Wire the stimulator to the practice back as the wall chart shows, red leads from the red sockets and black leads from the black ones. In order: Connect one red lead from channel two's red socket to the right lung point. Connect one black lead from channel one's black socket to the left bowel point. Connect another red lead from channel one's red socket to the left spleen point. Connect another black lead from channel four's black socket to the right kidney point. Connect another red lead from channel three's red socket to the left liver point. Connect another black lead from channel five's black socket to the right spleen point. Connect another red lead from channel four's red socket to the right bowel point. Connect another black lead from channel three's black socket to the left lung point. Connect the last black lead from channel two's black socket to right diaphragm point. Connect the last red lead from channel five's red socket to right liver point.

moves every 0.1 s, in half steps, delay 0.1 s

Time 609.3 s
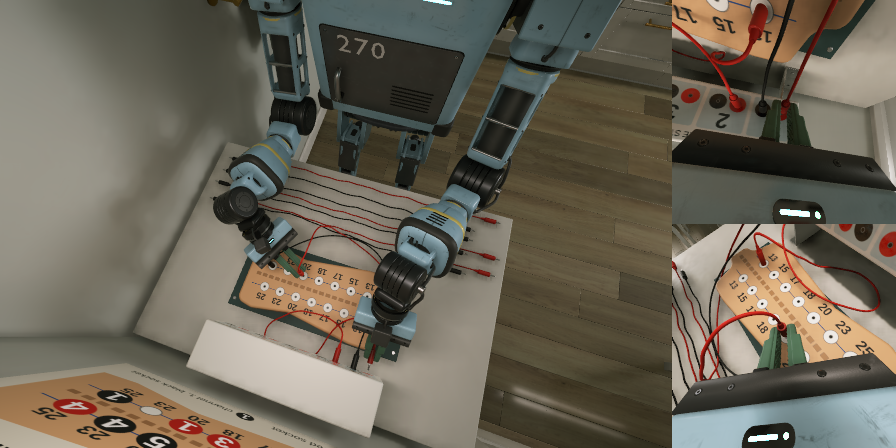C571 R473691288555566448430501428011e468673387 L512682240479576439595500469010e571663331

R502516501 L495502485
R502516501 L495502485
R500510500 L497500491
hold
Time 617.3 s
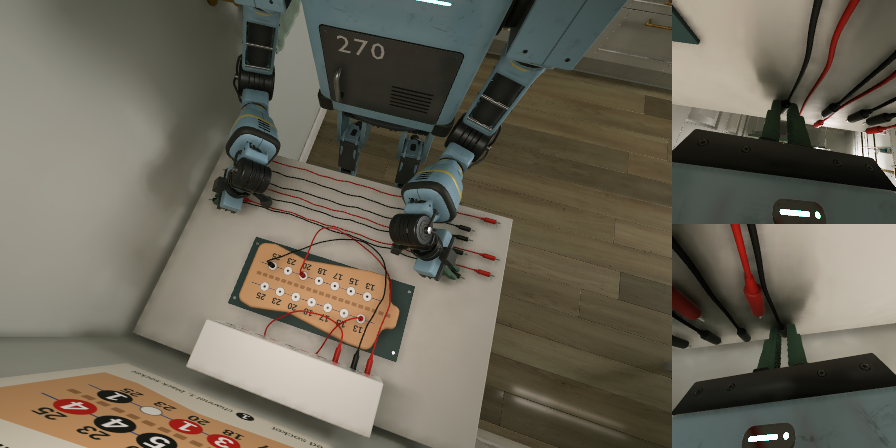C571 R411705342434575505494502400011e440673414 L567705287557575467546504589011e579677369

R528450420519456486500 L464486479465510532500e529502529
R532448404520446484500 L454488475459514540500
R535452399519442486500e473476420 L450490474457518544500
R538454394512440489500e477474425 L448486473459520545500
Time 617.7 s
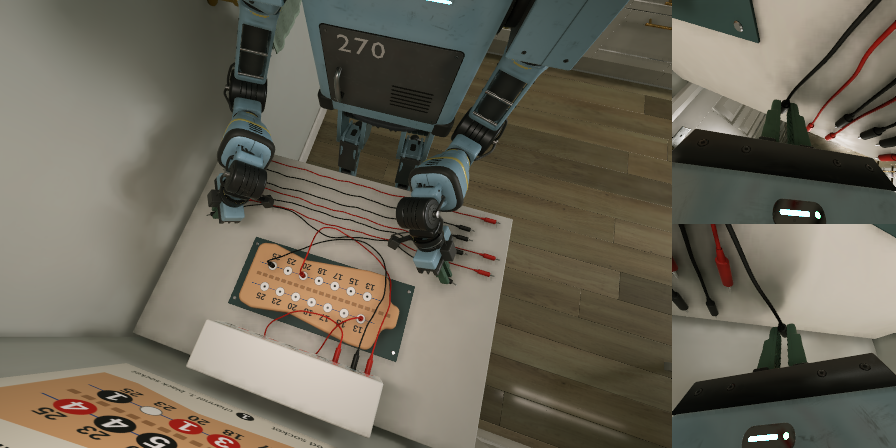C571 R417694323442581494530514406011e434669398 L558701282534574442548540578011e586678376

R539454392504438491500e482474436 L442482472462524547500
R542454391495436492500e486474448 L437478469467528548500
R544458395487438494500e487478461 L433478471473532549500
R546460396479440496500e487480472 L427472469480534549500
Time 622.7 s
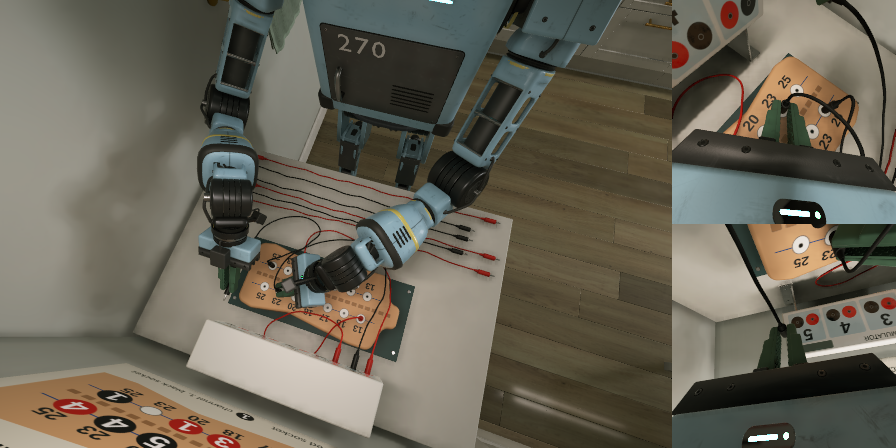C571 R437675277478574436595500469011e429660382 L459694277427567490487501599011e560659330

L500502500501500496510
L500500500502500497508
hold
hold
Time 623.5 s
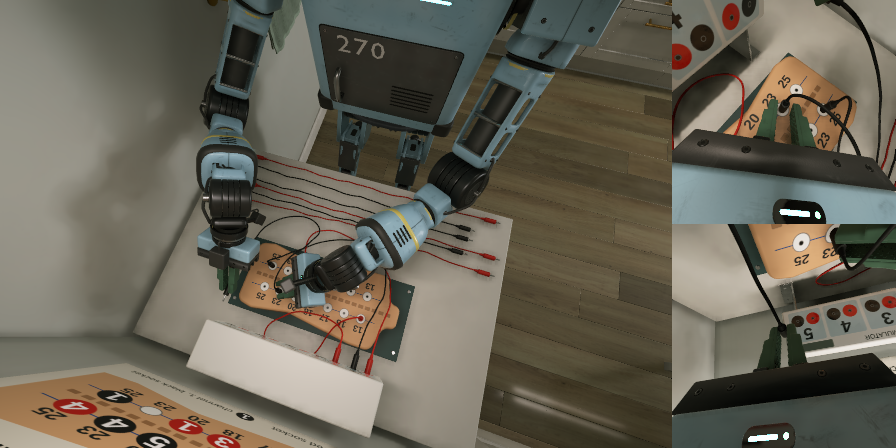C571 R437674276479574436595500469011e429660382 L460692277428569490487500599019e561659330

R515502495 L525450502
R543500485 L528442504498504499500
R570502474 L534442506496508499500
R582508462 L561454513489520502500e563510488
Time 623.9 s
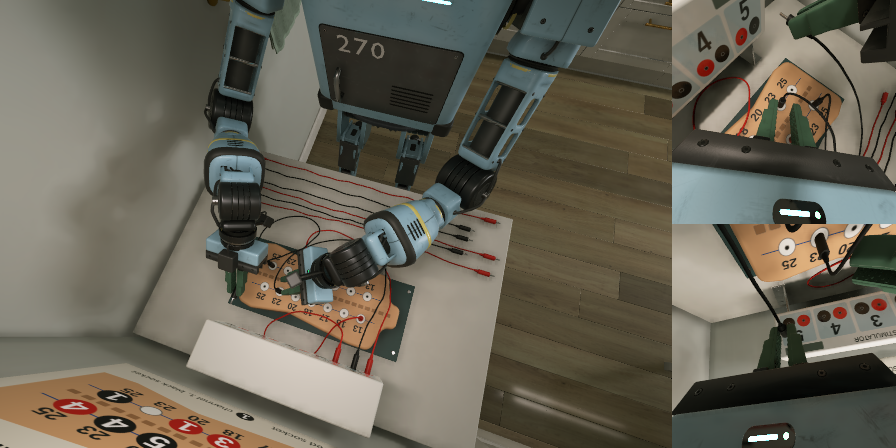C571 R446675273479573436595500469011e434660377 L467679278428569491489502599019e566660328

R576518456501500498500 L587472521482532505503e592514491
R548530455 L597488523478538505500
R515538459 L588494522476534504500
R495538471 L558500517484524502500
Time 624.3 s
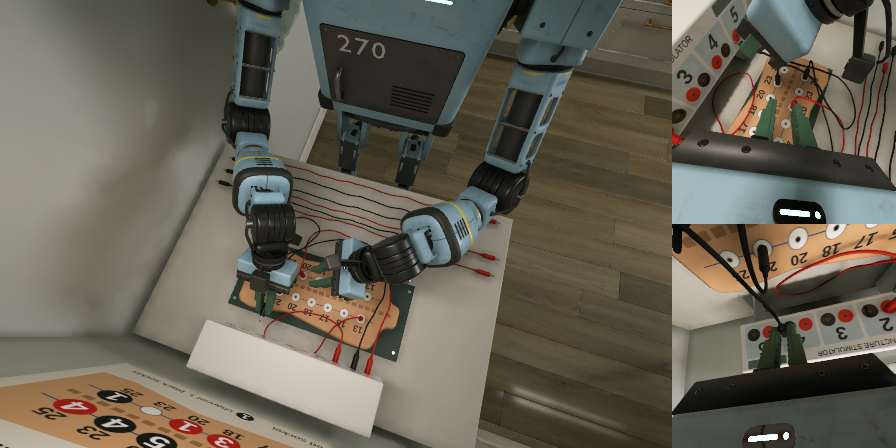C571 R456681264479574436595500468011e443659369 L486675282425566498513518597022e586663328

R493524481 L528502509493512500500
R497512491 L509502501497504501500
hold
hold
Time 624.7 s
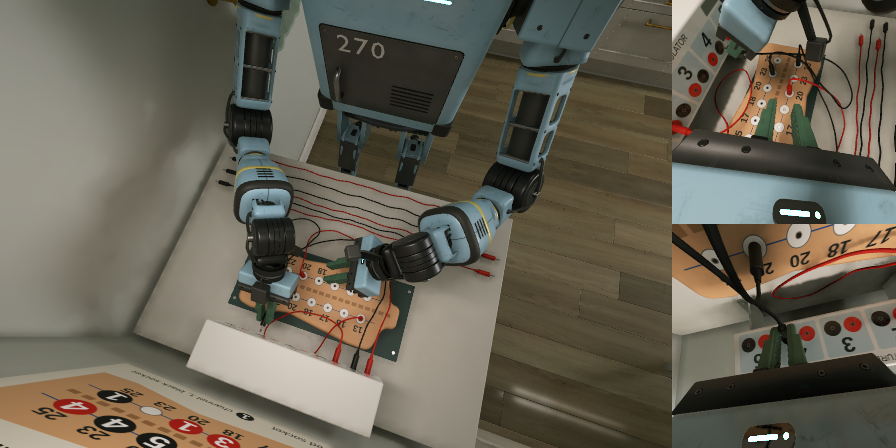C571 R455684261479574436595500469011e444659368 L490675283424565500519522596022e590663328

hold
R500500500
R502498497
R501498491
R498500489
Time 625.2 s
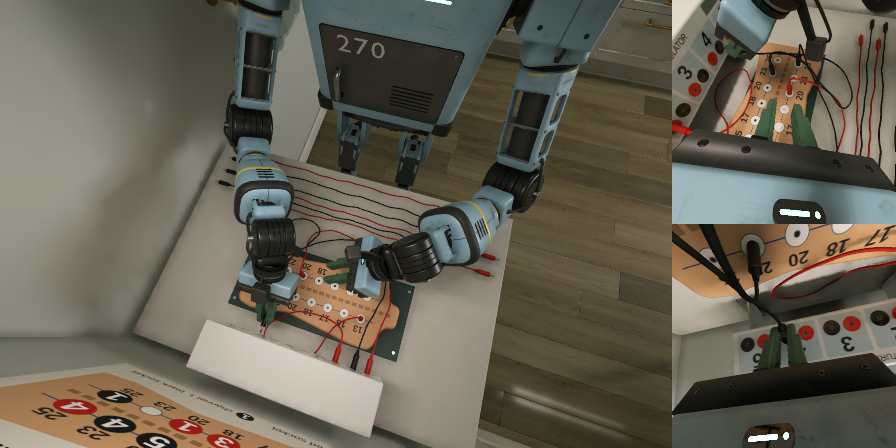C571 R456683260479574436595500469011e445658367 L490675283424565500519522596022e590663328

R495500485 L500500500
R495500485
R497500491
hold
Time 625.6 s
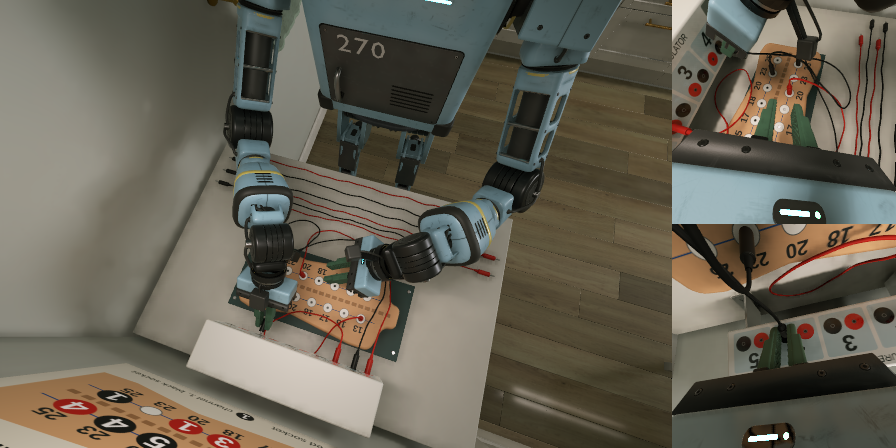C571 R455684258479574436595500469011e445657365 L490675284424565500519522596022e590663328

hold
R498500496
R495500490
R493500481
R493500481
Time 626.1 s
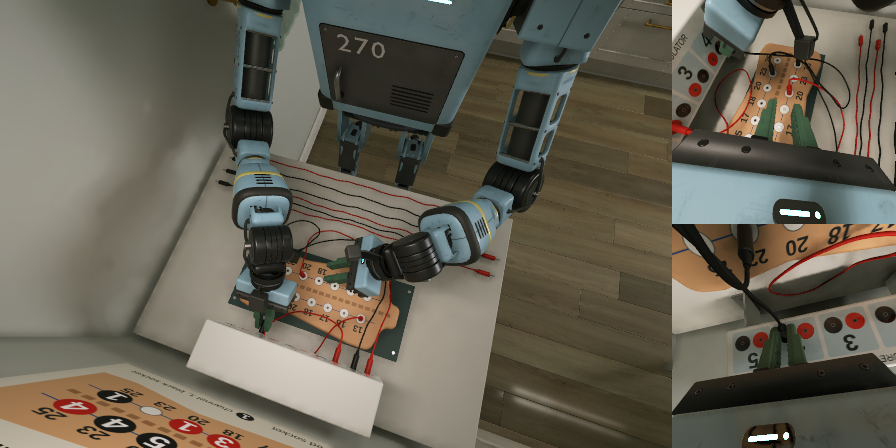C571 R455684256479574436595500469011e445656364 L490675284424565500519522596022e590663328

R492500483
R494498484
R492498483494502501500
hold
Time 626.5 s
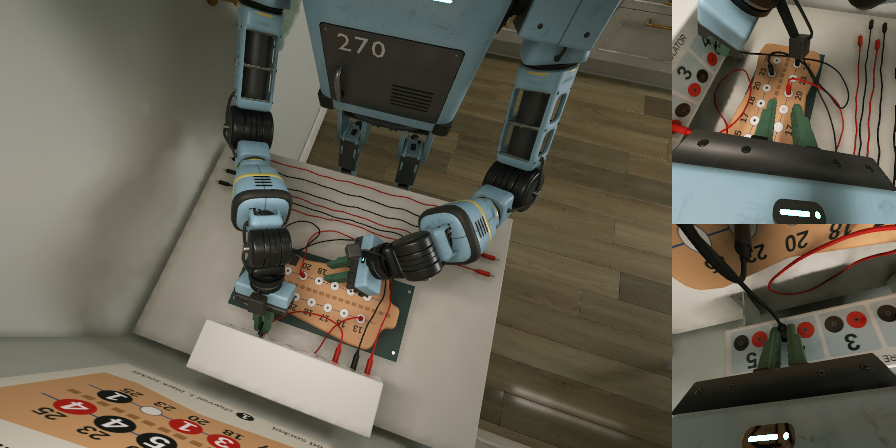C571 R454684256479575437595500468011e446656364 L490675284424565500519522596022e590663328

R493498481497500501500
hold
R493498481497500501500
hold
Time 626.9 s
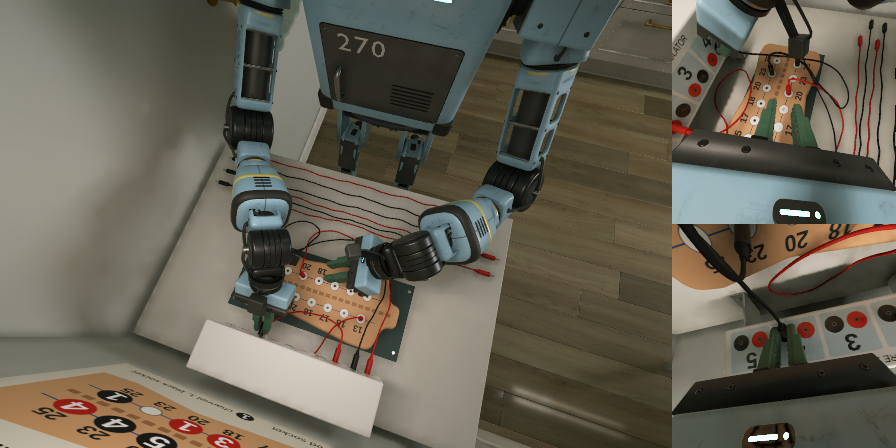C571 R454684256479576438595500468011e446655363 L490675284424565500519522596022e590663328

hold
R498500496
R502500508494500501510
R503500509497500501509
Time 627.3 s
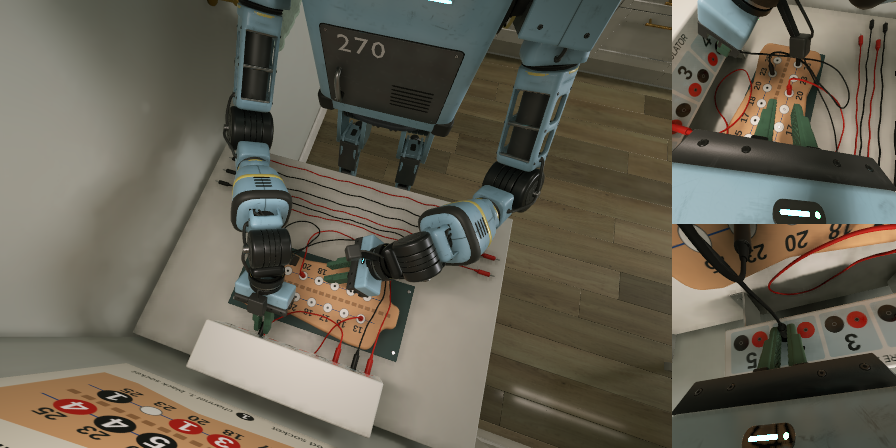C571 R454684256479575437595500468011e445656364 L490675283424565500518522596022e590663328

hold
hold
R499500502 L503500499498500499504
R499494504 L516502498494504498500
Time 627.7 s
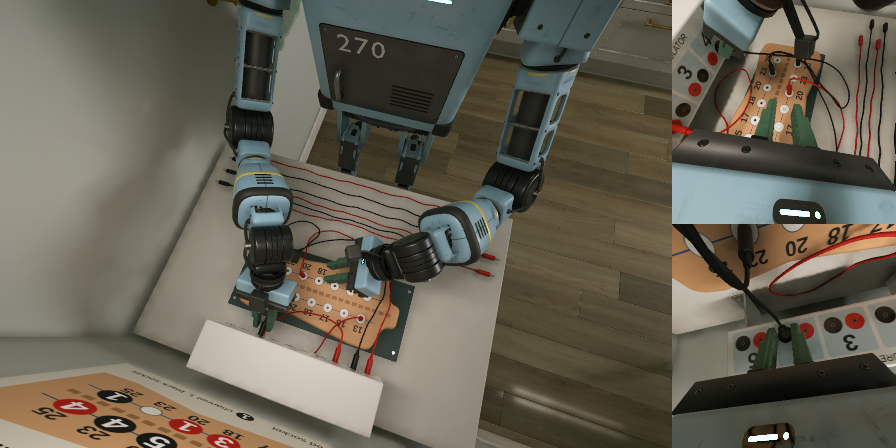C571 R455684257479574437595500468020e445657365 L490675283425566500519522596022e590663328

R503484509 L535506501485508497500
R506468516 L568512501470512495500
R506456523 L595516500458514492500
R503454533496506499500 L613522499449514486500
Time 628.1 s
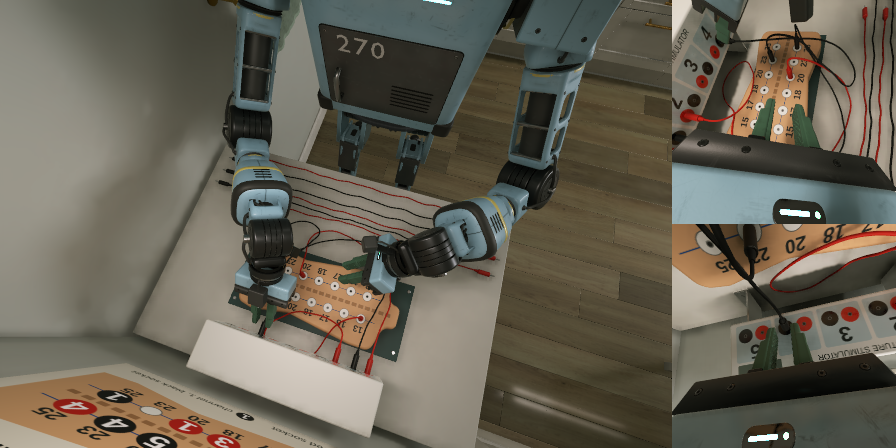C571 R456677261479574436595500468020e444657366 L504678284427568491528541587026e604663331

R495464544493512500500 L619528501448510478500
R481484566486524500500 L616532501450504470500
R467506588479534499500 L612532501453500462500
R458524604479542499500e497550596 L609534502459496457500e569476530
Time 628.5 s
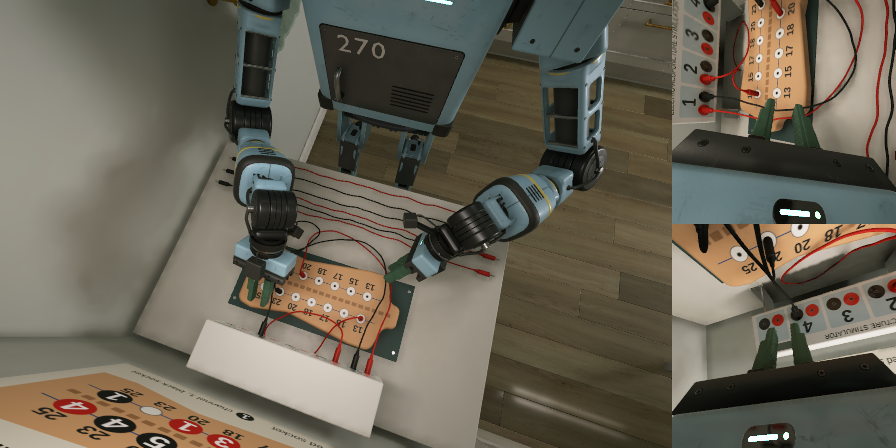C571 R452673275469568434588495453020e443665378 L530684284442575467543562565026e626660341

R459532611482548498500e507544595 L607534500467490452500e551480524
R458538616489554498500e519536589 L603534500476486446500e530488517
R457540618496556499500e525528578 L602532502482482443500e513494509
R457544618502558497500e530522567 L599530502490480441500
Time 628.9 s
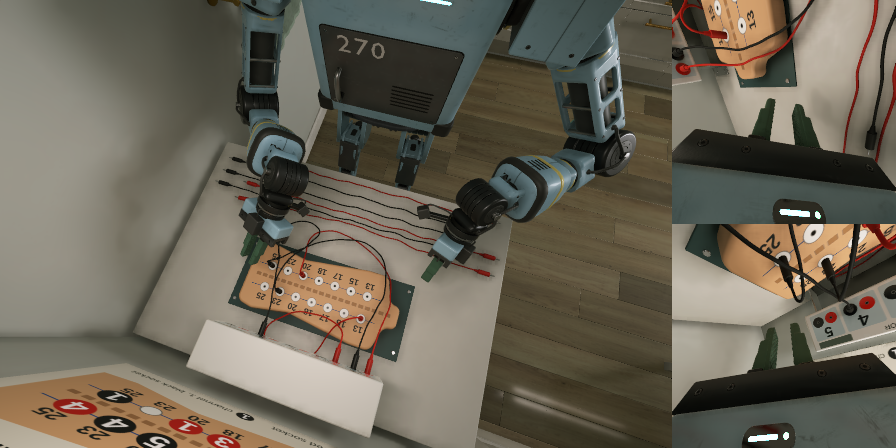C571 R443680300446563444564488424020e446673398 L553692284478582447561554557026e635656345

R460550620506560494500e536520559 L597530506499480440500
R463550619510560492500e537514550 L595524504506482439500
R466554619515560491500e553514547 L591524507512482441500
R469552611515558491500e581514541 L581516507513484447500
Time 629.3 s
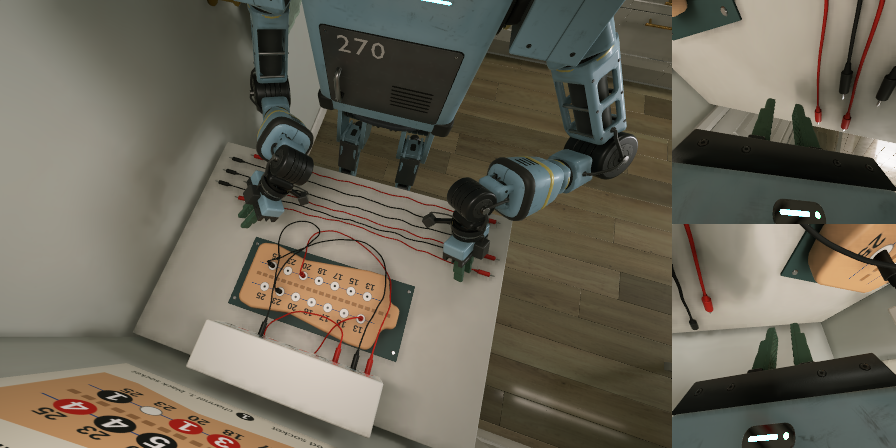C571 R434691326432569477524491403020e454676410 L574697285522583449571523567026e633656342

R474550602517552489500e598510533 L568514509515486455500
R483538577513538492500e583504518 L543508504512490470500
R490524548509524497500e558500507 L521504501507496485500
R495514523506512499500e532500499 L508502503502498494500
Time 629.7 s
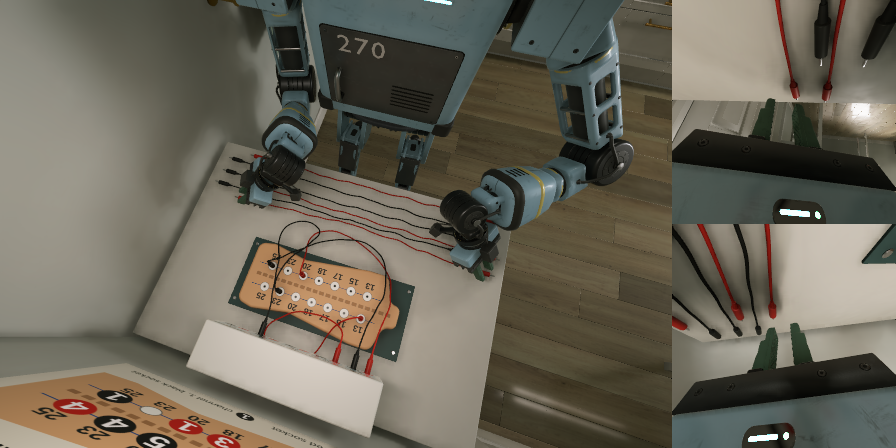C571 R430699343433574503494500400020e471678416 L584699287545579458568500573026e631656339

L502500501
hold
hold
R498512499 L503512502
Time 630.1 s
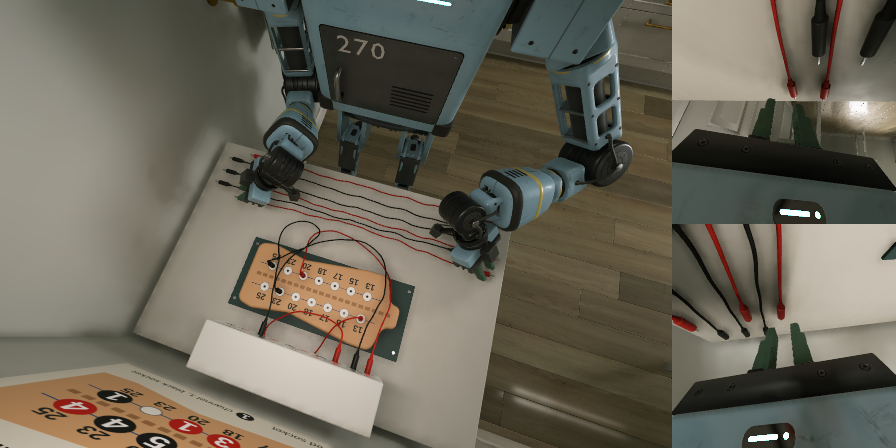C571 R429699344433574505493500400020e472678416 L584699287546578457568500573026e631656339

R494524498501500498500e512498500 L507524504
R491532499 L507530504503500499500
R493534500 L503530502
R494530501 L501528503
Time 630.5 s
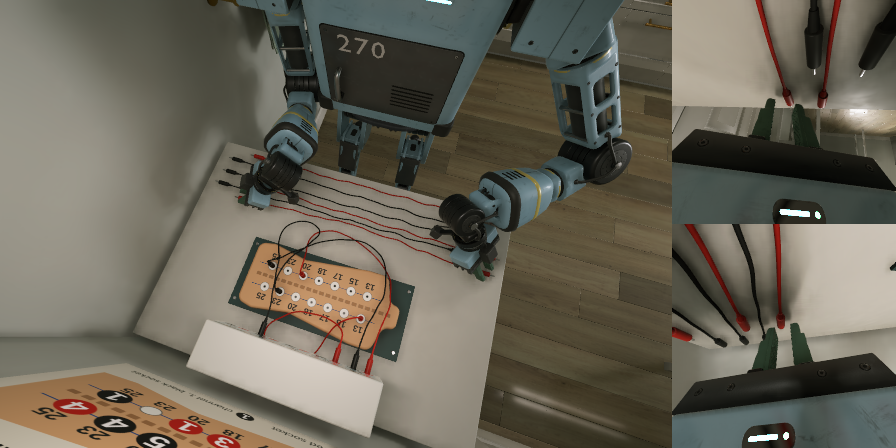C571 R428706344433574505493501400020e474678416 L586705287546579459568499573026e631657341

R498518499 L502518501
hold
R500506500500500500503
L500504500500500500500
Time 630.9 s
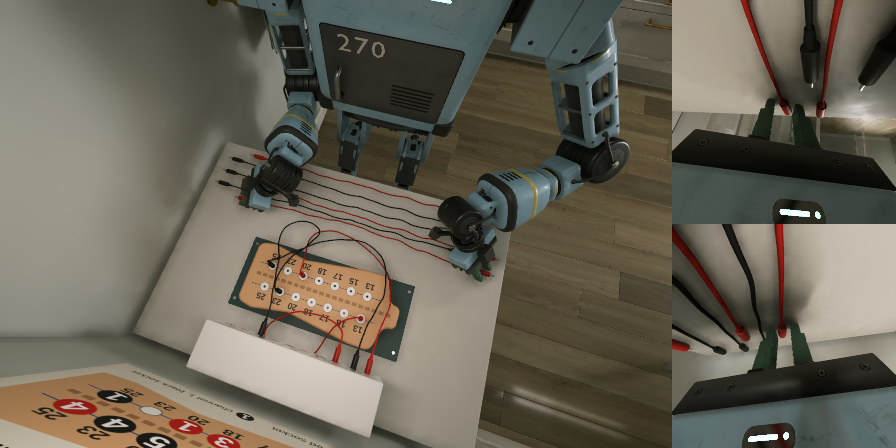C571 R428707344433574505492500400021e474677416 L586707288546578458568500573026e631657342

hold
hold
hold
R499506497499500497479 L500504500503500499474
hold
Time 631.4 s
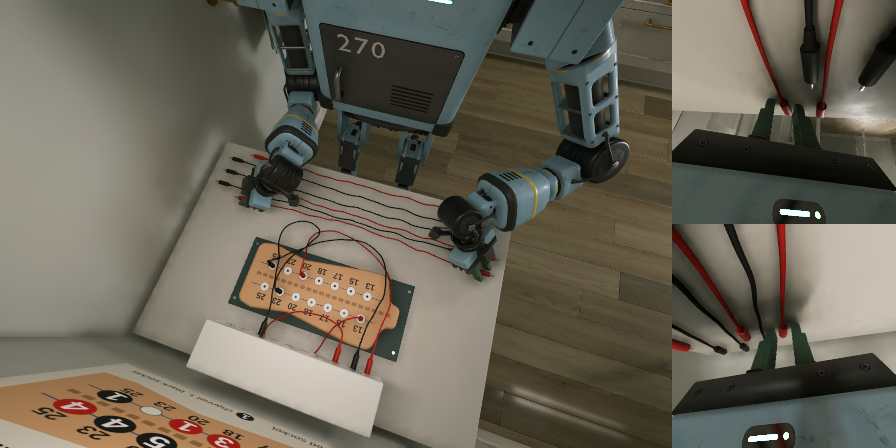C571 R428707343433574505492499400017e474678416 L585707287546578458568500573023e631658342

hold
hold
R499502502 L503500502
R500496500 L502494501
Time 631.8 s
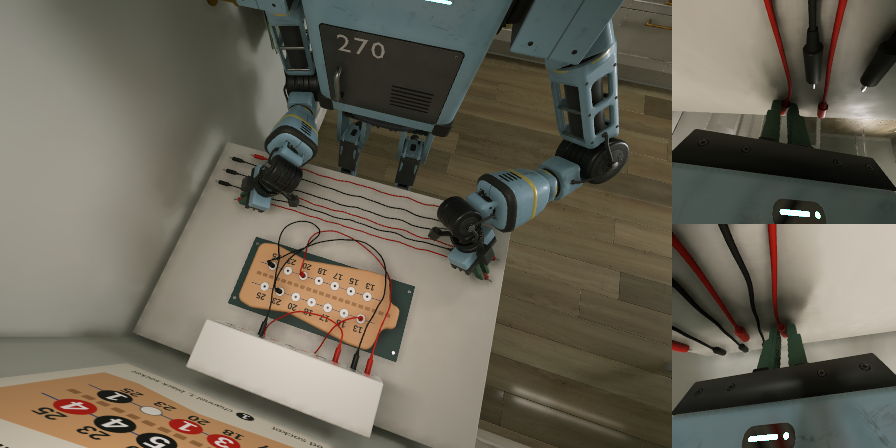C571 R428707343433574505492500400011e474678416 L585707287546579458568500573011e631658342

R503482488499494502500 L489482498503498507500
R507464467492484505500 L466468494504494517500
R513456439485472509500 L433464492509488530500
R521454409478458512500 L402462489515484543500e442522479
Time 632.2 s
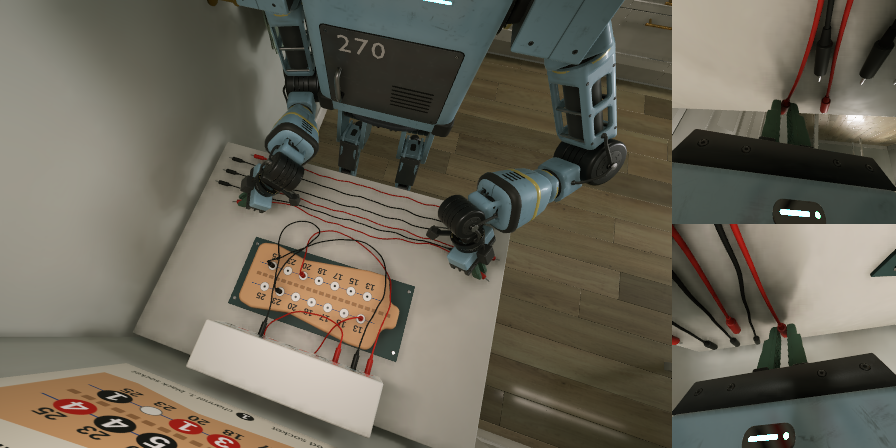C571 R430701336431572492504494400011e473678415 L578701287537585463564505577011e627659340

R526454390475448512500 L383460489519480551500e429524477
R528454384475444510500 L376458489520478554500e419526481
R530454384480440506500 L373454489519478555500e414524485
R534456386484438502500 L374454492519478555500e413522491
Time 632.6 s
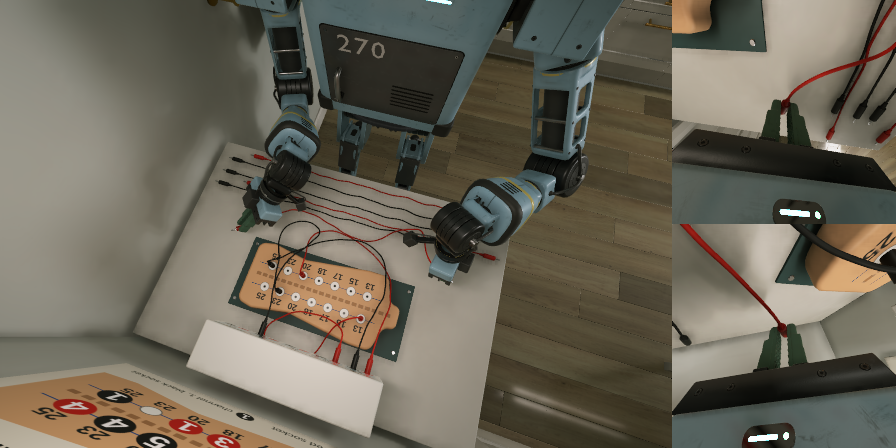C571 R436691312437562453545479413011e464678411 L551692284504598480547516587011e609665335

R538454386492436502500 L372450491519476555500e411518494
R544456388499436502500 L371450493519474555500e411514502
R549458391509438504500 L373452494517474554500e412512510
R553460396521442509500 L372454495517474554500e413510517
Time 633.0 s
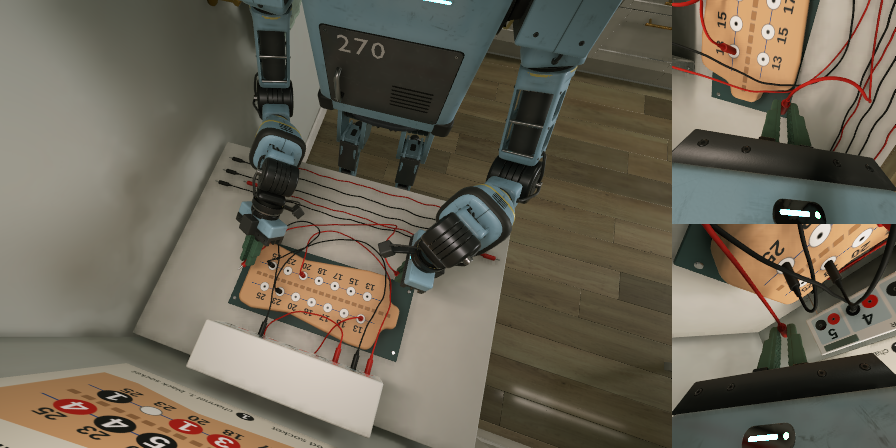C571 R445681287464561429580480443011e451674397 L523680282465593491522517596011e589668335

R553466408528452511500 L371460500518472552500e414510525
R547470423530462512500 L370464501518472552500e418508535
R537478447524474511500 L376476503516474549500e427508543
R519488474515488507500 L391492503514476545500
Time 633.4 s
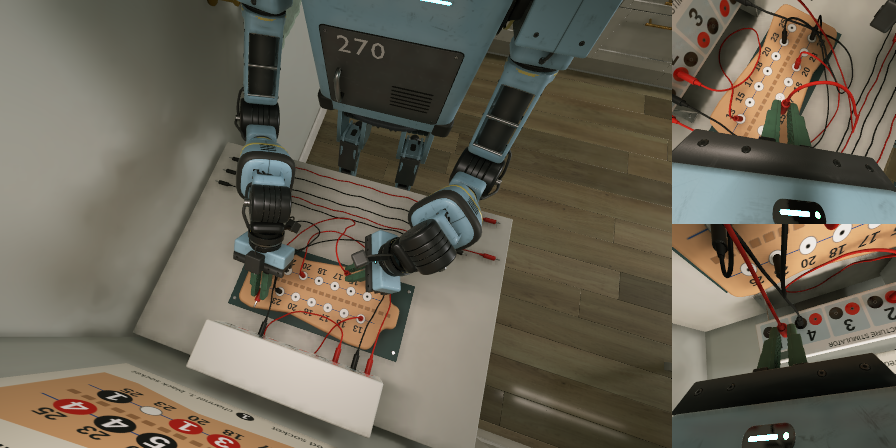C571 R455675270478572434594498466011e447665375 L494673282433574493497506600011e570669342

R507498493506496502500 L421516504510482533500
R504498498502498501500 L457540503505490518500
L484558502503494507500
L497566501501498503500
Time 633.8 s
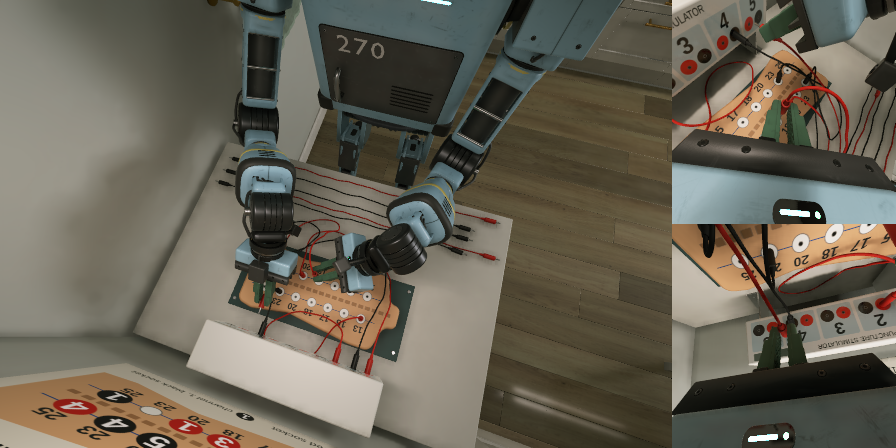C571 R456674269479574436595500468011e448663373 L483680283423563490487499599011e565671350

L502556501
L502538501
L502522501
hold
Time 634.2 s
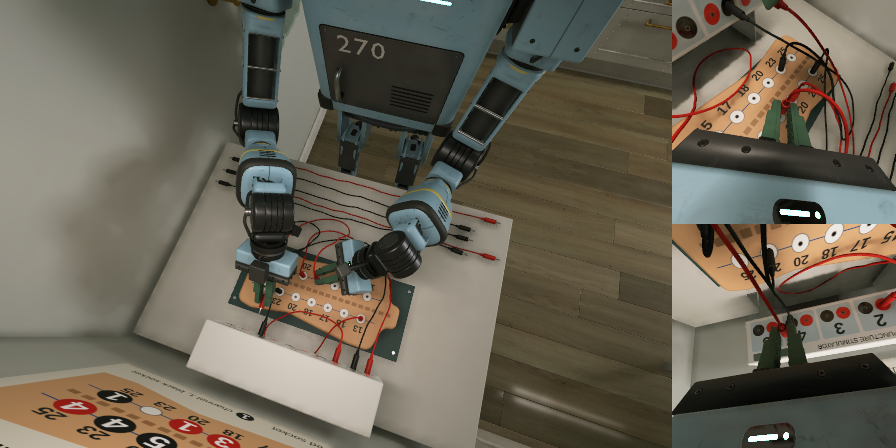C571 R456674269479574436595500468011e448663373 L483689283422562490487499599011e566672352

hold
L500500500
hold
L500502500
L500504500
L503508499
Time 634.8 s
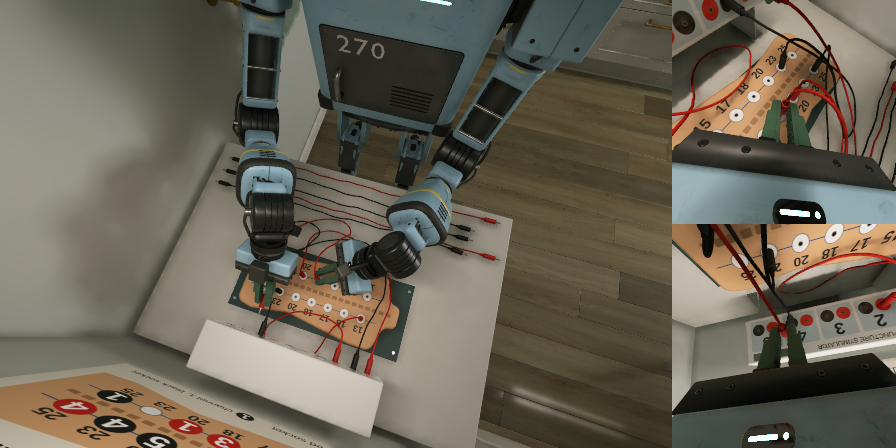C571 R456675269479574436595500468011e448663373 L483689283422562490487499599011e566672352

L502514501
L500516500e509502501
L498516499e513502494
L500514500498500499500e513502494
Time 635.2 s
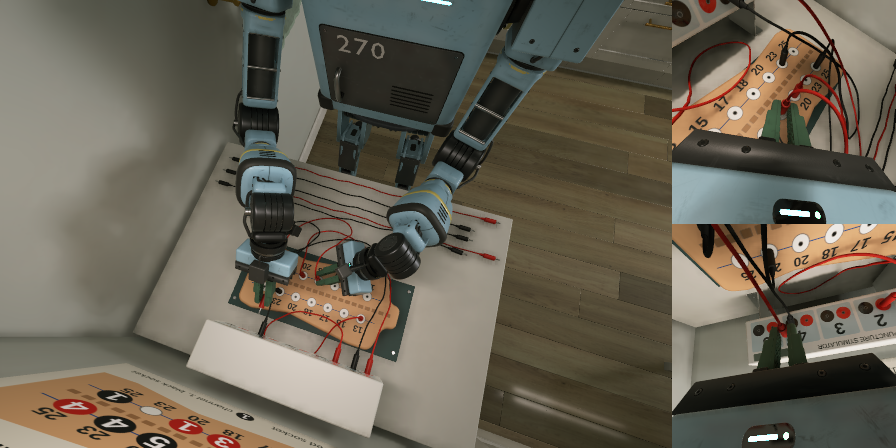C571 R456674270479574436595500468011e448663373 L483692283422562490487499599011e568672352

hold
hold
hold
hold
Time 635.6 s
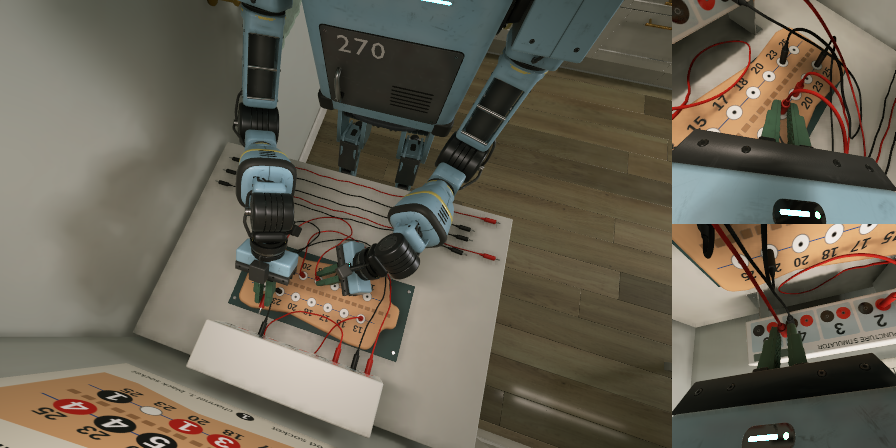C571 R456675270479574436595500468011e448663373 L483693283422562489487500599011e569672352

L500506500
L500514500
L500520500
L502522501501500496500
L502524501503500492500
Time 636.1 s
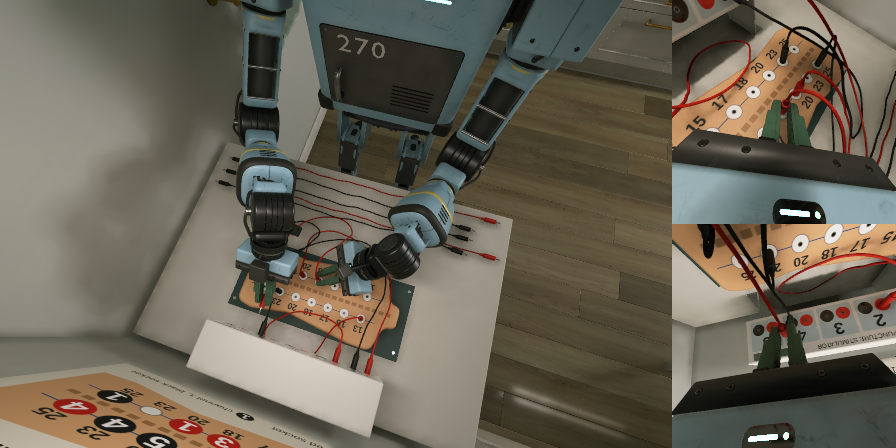C571 R456674270479574436595500468011e448663373 L483693283422561489487501599011e569672352

L502526501504500491500
hold
L502520501
L502520501501500496500
hold
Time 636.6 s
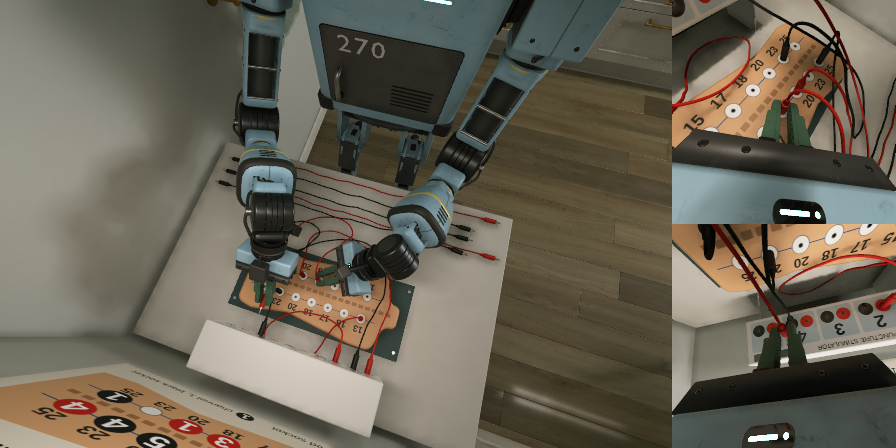C571 R456675270479574436595500468011e448663373 L483694283422562490487500599011e569672352

hold
L500508500
L500498500502500494510
L500496500502500497508
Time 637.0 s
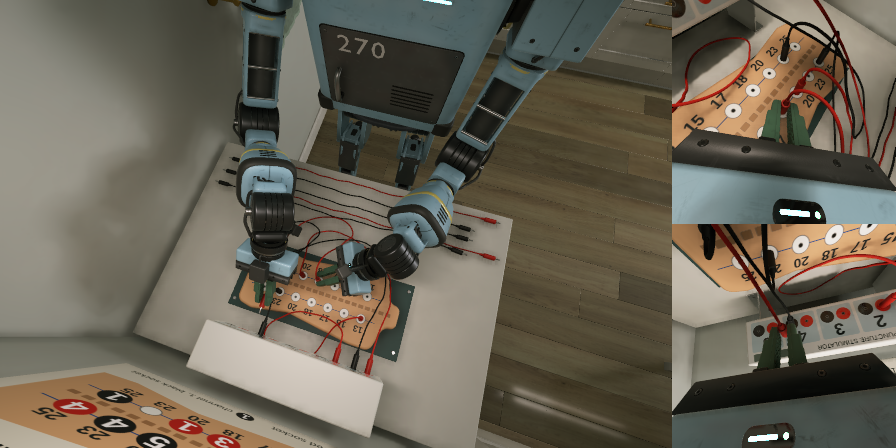C571 R456675270479574436595500468011e448664373 L483694283423563490487500599012e569673352

hold
hold
hold
L504494501
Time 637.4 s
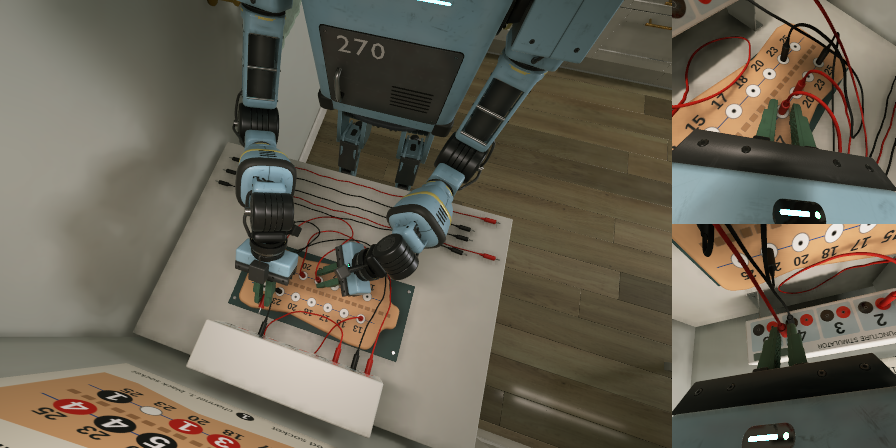C571 R456674269479574436595500468011e448663373 L483694283423563490487500599019e568672351

L513484502
L522468503
R503502499 L524452504
R515502495 L524444504497502498500
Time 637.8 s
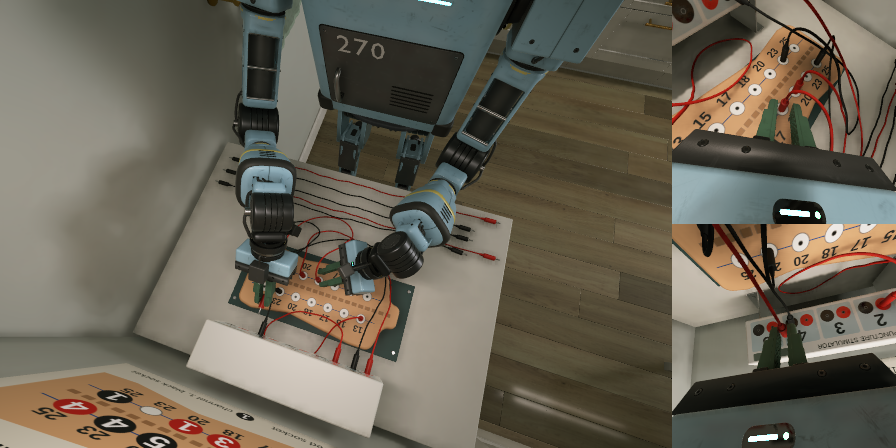C571 R456674269479574436595500468011e448663373 L486688283423563490487500599019e570673351

R534502489 L528448504492502497500
R567500477 L542468506477506495500
R596500467 L556492510462512492503
R597508461 L571508513448514488500
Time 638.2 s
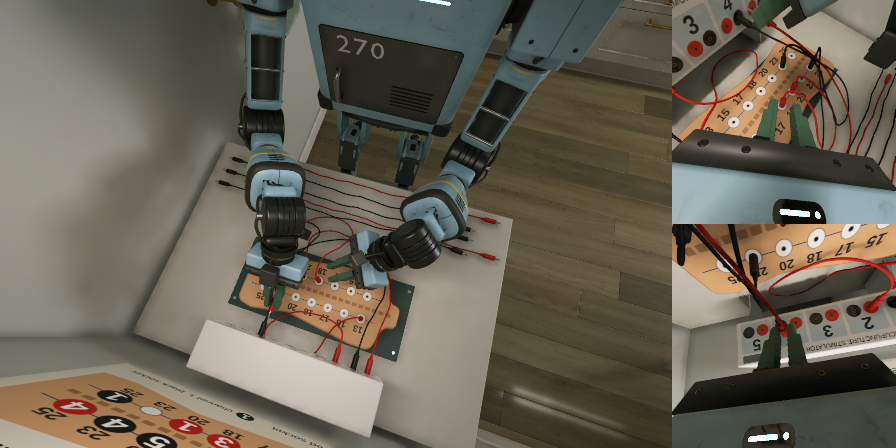C571 R467674266479574436595500468011e457662367 L494679285425564484491513599019e578674353

R578518458 L577518514443514485500
R542530458 L570522514445512481500e594506542
R509538461 L559520512451510480500e580500538
R494534470 L541512507468506486500
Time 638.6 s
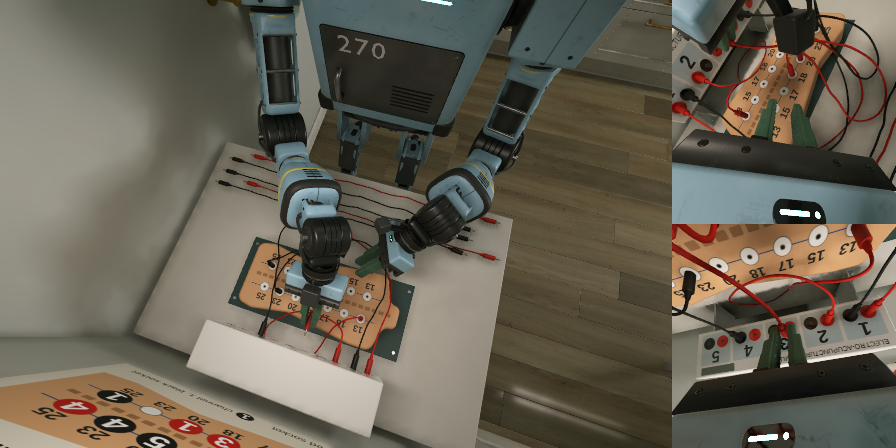C571 R481679256478574436595501468011e465657360 L510683288431563464504552585022e597676362

R493524481 L523508505485502493500
R497510491 L509502501493500496500
L502502501498500499500
hold
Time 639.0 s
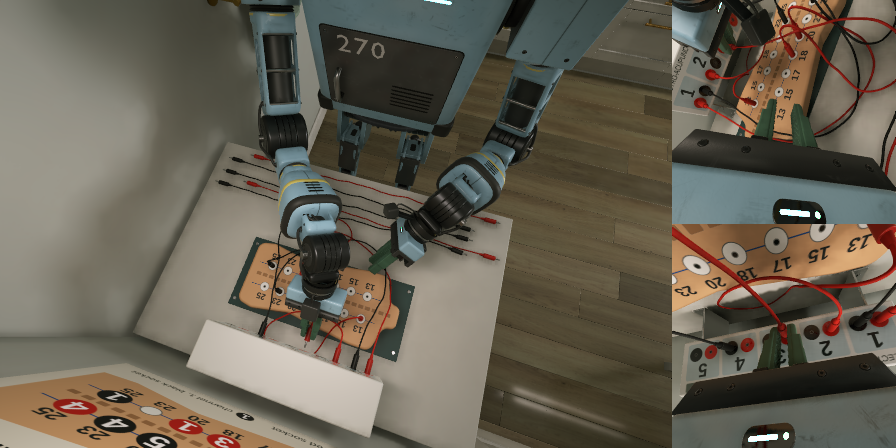C571 R480683253478574436595500468011e466656359 L514684289434562458509562578022e600676365

hold
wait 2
R498500499
R499498497
R498498492
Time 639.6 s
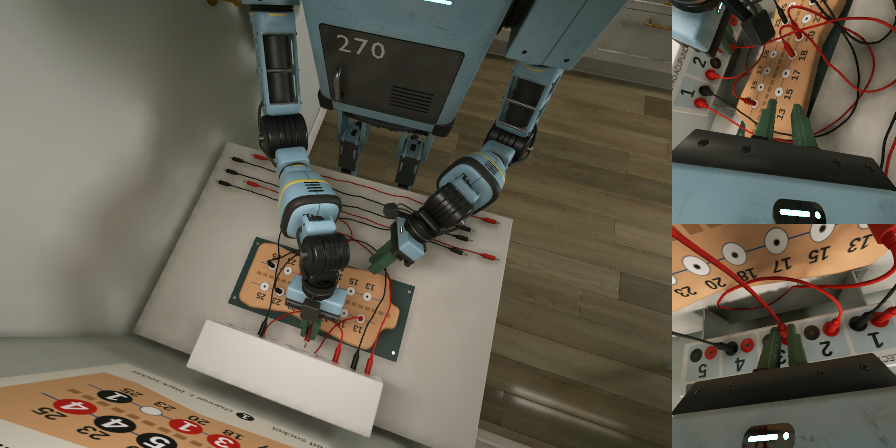C571 R479683253478574436595500468011e466656359 L514684289434562458509562578022e601676365

R496500488
R495500485
R495500485
R497500491
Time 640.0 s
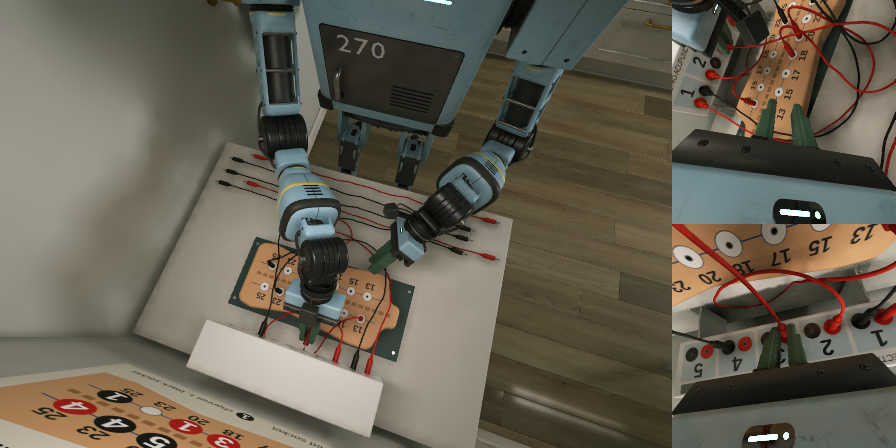C571 R479683250478574436595500468011e466654357 L514684289434562458509562578022e600676365

R497500493498498499500
hold
hold
R499500494
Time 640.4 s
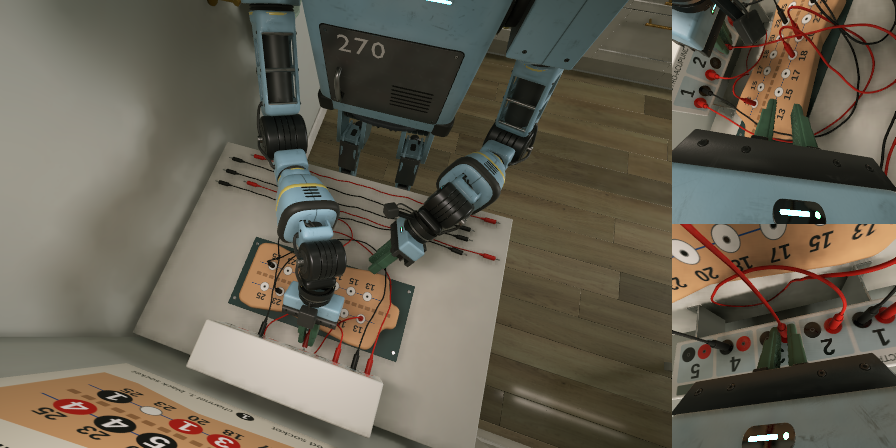C571 R478683250479574436595500469011e466654357 L514684289434562458509562578022e600676365

R496500488
R495500482
R494500480497500501500
R493498478
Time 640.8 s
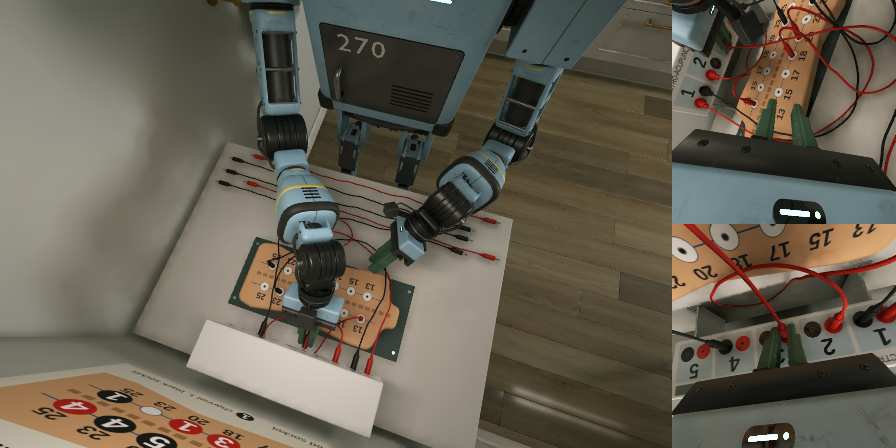C571 R478683249479575437595500469011e466653356 L514684289434562458509562578022e600676365

R494498480494500501500
R495498485
R495498485
R495498482497500501500
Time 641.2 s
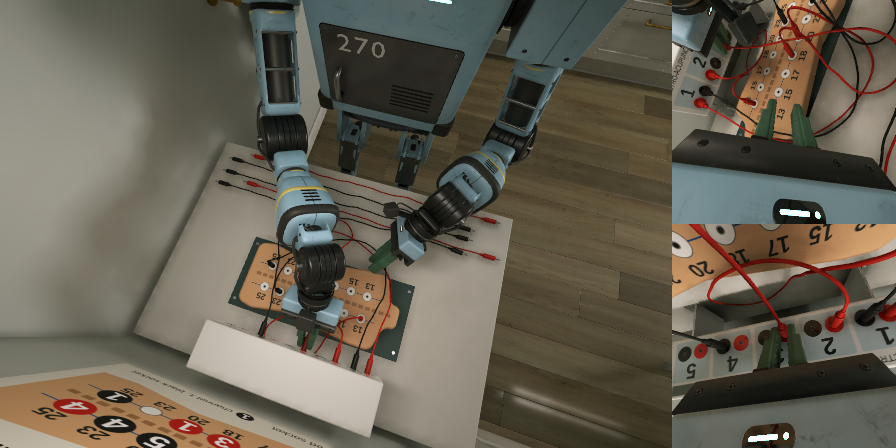C571 R478683248479575437595500468011e466652355 L514684289434562458509562578022e600676365

hold
hold
hold
R499500494
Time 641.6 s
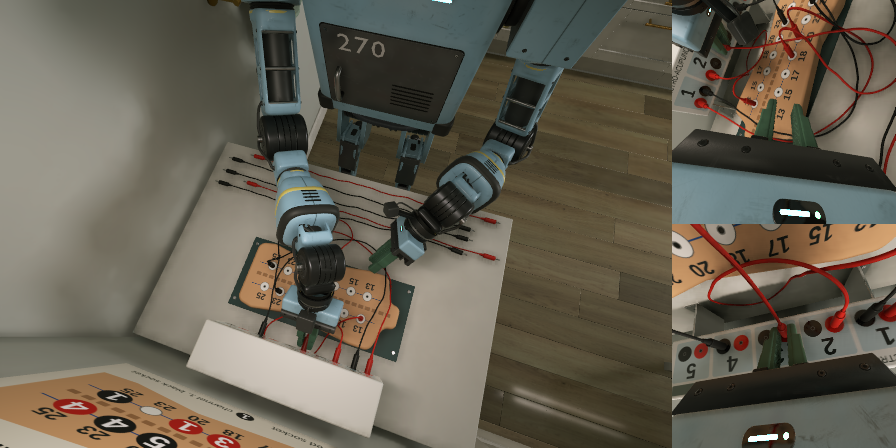C571 R478683248479575437595500468011e466652355 L514684289434562458509562578022e600676365

R501500506496500499510
R503500507497500501508
R503502507
hold
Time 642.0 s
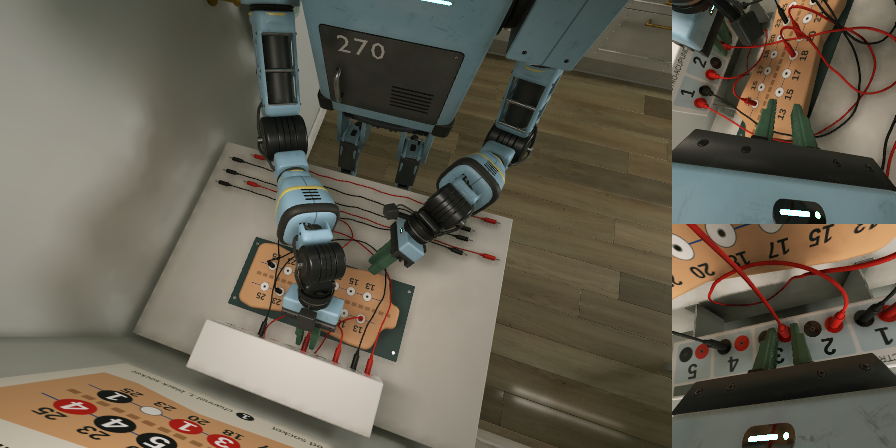C571 R478683249479574436595500468019e466653356 L514684289434562458509562578022e600676365

L500500500498500499507
R501492503 L507502500494498494500
R502482511 L518504502488496485500
R505466518 L534506503479494470500
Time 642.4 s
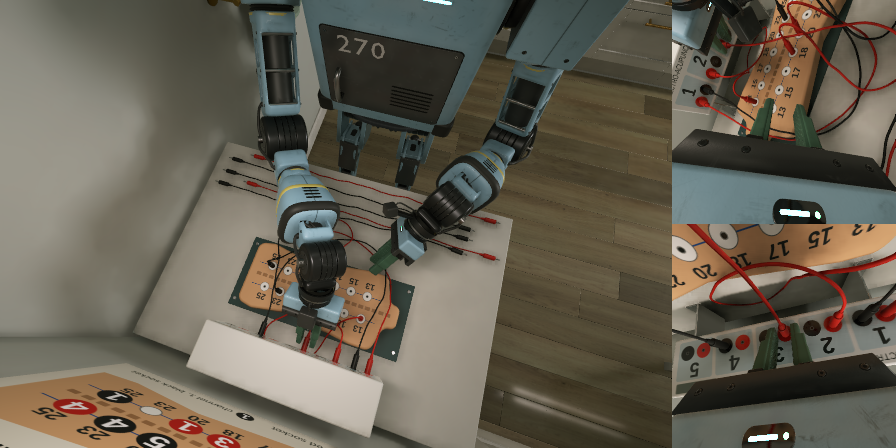C571 R479682250479574436595500468019e466654357 L516684289438564455511565576029e601676366

R505454525 L550508504472490458500
R496454536500506500500 L561508506470488452500e512500522
R481464547500514500500 L569510511471486445500e515500521
R458486568500528500500 L577512514476488441500
